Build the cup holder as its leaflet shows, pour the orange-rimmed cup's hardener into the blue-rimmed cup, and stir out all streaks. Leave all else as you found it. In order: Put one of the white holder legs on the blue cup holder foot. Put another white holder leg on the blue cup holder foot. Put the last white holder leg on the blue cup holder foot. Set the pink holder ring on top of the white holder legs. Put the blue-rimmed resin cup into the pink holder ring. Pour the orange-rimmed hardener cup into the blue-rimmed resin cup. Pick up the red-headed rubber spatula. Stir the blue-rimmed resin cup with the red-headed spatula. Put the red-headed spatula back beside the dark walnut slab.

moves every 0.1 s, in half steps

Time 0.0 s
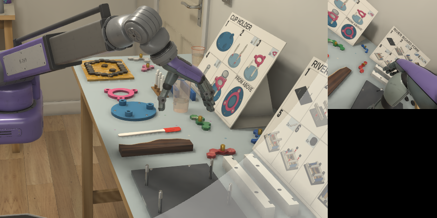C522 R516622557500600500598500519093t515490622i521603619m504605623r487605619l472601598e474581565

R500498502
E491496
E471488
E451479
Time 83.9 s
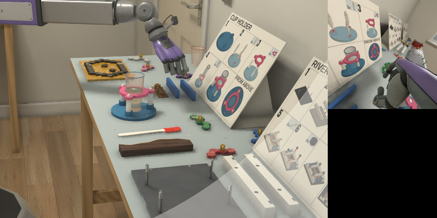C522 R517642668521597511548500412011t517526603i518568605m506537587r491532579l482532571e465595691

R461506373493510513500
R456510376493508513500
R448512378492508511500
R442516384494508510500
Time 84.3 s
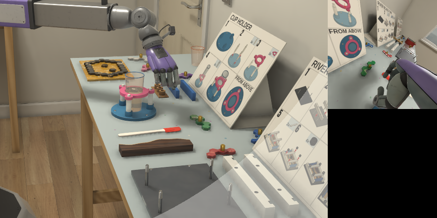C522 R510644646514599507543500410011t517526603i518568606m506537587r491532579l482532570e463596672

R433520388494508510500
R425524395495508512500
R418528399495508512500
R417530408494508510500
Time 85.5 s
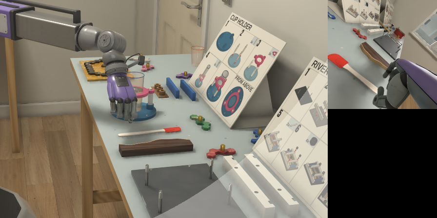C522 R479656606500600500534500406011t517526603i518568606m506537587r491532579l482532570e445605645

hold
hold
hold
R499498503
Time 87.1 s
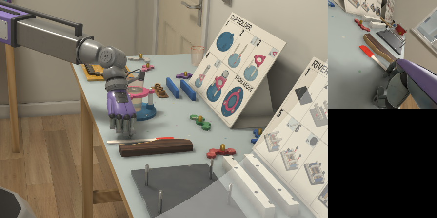C522 R479668607500600500532500405011t517526603i518568605m506536587r491532579l482532570e445616645

R498502501i499501501
hold
R498494501i499502501
R498478501500502500500
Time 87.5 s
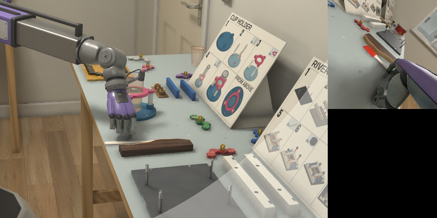C522 R479668607500600500532500405011t517526603i518568605m506536587r491532579l482532570e445616646

R493464490500506500500
R482458475500512500500i500499500
R466464454501518502500i500499500
R455474438500524500500
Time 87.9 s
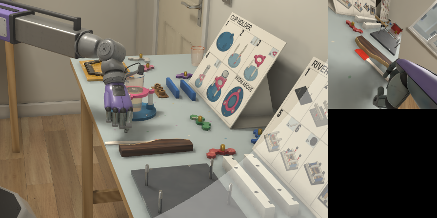C522 R477662604500600500527500404012t517526603i517569605m506536587r491532579l482532570e444610642

R454484436500522500500
R463490447500518500500
R476492468500512500500
hold
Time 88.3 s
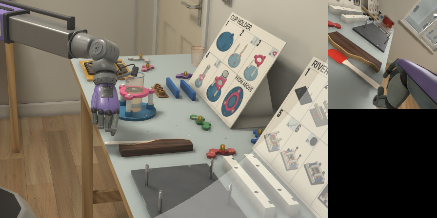C522 R469659592500600500513500401012t517526603i517569605m506536587r491532579l482532570e441608634

R496498497
hold
hold
R501510502
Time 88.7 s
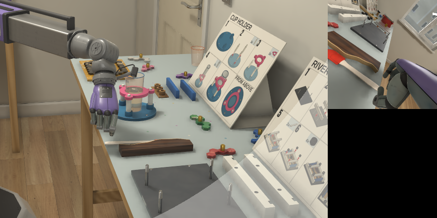C522 R469659591500600500512500401012t517526603i517569605m506536587r491532579l482532570e441608634

R504522503
R504530503500502500500
R503532501
R500530500
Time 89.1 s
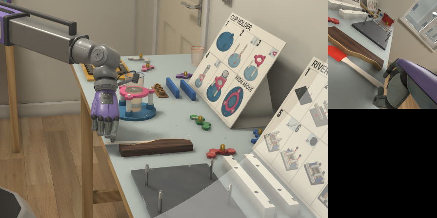C522 R469664592500600500511500401012t517526603i517569605m506536587r491532579l482532570e442613634

R498526501
R498516501
R498506501
hold
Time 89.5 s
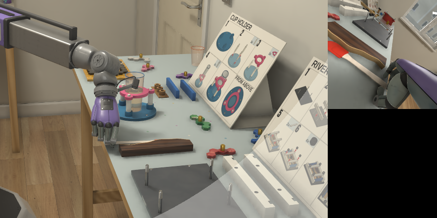C522 R469668591500600500511500401011t517526603i517568605m506536587r491532579l482532570e442616634

hold
Rt500503500i500497500
Rt500504500i500496500
Rt500504500
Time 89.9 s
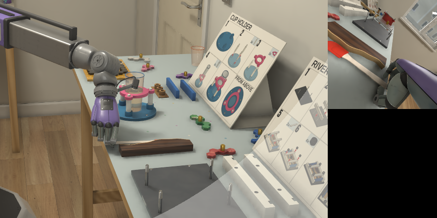C522 R469668591500600500511500401010t517528604i518568605m506536587r491532579l482532570e442616634

Rt500503500i500496500
Ri500496500
Rt500502500i500496500
Rt501502501i501496500
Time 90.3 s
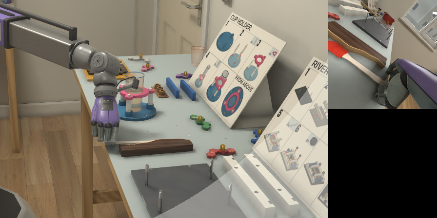C522 R469668591500600500511500401003t517532604i518562604m506536587r491532579l482532570e442616634

Rt501503501i501496500
Rt500503500i500496500
Ri500496499
Rt500500499i500499499
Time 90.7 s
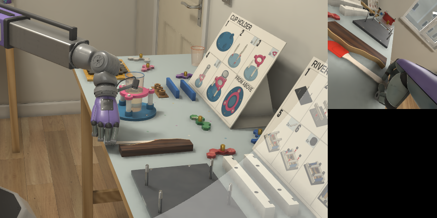C522 R469668592500600500511500401000t517534604i519558604m506536587r491532579l482532570e442616634

Rt501502498i501497498m500499498r500499498l500500499
Rt501503498m500498496r500499496l501499497
Rt500504498i500496498m500498496l502499496
R500494500t500503499m500498496r500499496l502499496
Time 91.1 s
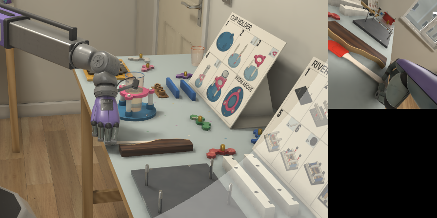C522 R469668592500600500511500401000t518535603i519558603m506535584r492531576l482531568e442616634

R500486500i501496498m500498496r500499496l501500497
R500480500m500499496r500499496l501500497
R498476501m500499496r500499496
R498470501t500503498i501495498m500499497r500499496l501500498
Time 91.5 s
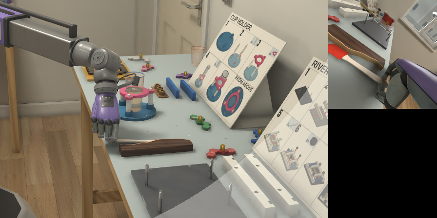C522 R470666591500600500511500401000t518536604i519558603m506533579r492530572l483531564e443613634

R498458501t500503497m500499496r500499496l501500497
R501444506499496507500
R506432520498492517500i501494497m501499496r500499496l500500497
R513420534495486530500
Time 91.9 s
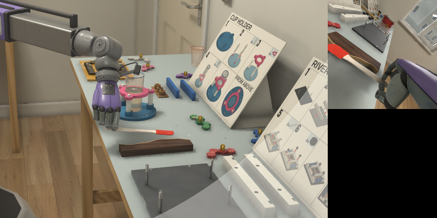C522 R470655593495600500514500401000t518536604i520558604m507532575r492529568l483530560e444605635

R519408549494480540500m500500497r500500496l500500498
R521400557493478547500
R524398562492478548500
R524400562489478547500m500501498r500501497
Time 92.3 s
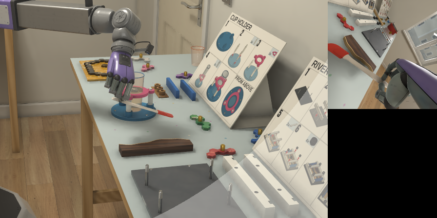C522 R472639601471595493525501403000t519536604i520558604m507532572r492528565l483530557e456590645

R522402563487476548500
R520406559484478547500
R520406559483478545500
R519406560482478546500
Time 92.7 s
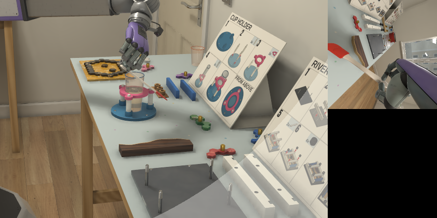C522 R476618614443578476541502409000t519536604i520558604m507533570r492529564l483530557e468579660

R517410561480478547500
R517414561477478546500
R516416564476476545500
R515422569475476543500
